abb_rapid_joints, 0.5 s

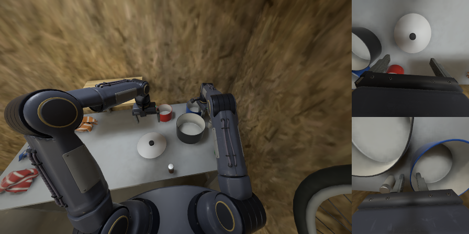R joints -9 64 -32 50 9 68 66, 649 -252 86, 0 0 -100, 97 26 0, 32. L joints -18 34 0 86 -21 68 27, 501 113 214, 0 0 -100, 0 100 0, 110. Torso joints 521. Base. Head -5 48. Camera 53 -7 733, 66 -6 -75, -9 -100 0
T_ROB_R: MoveAbsJ [-9.2,64.0,-32.2,50.0,9.5,67.8,65.9], vmax, fine, tool0;
T_ROB_R: g_MoveTo 31.8;
T_ROB_L: MoveAbsJ [-17.5,34.0,0.3,85.6,-20.8,68.1,26.9], vmax, fine, tool0;
T_ROB_L: g_MoveTo 110.0;
Set_torso [520.9];
Set_base [0.0,0.0,0.0];
Set_head [-5.1,48.0];

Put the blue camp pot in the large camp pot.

T_ROB_R: MoveAbsJ [-8.9,64.9,-32.0,50.2,9.6,66.8,66.0], vmax, fine, tool0;
Set_base [0.2,0.0,0.0];
